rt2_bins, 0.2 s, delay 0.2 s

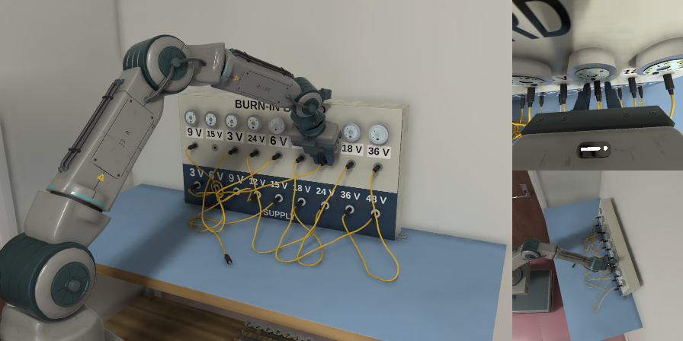R 790 -3 194, 61 14 -78, 21 -98 -1, 26. Base. Camera -253 -696 545, 72 63 -29, 66 -75 -2

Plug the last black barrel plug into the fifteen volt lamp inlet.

0 117 126 141 128 128 128 195 128 128 128
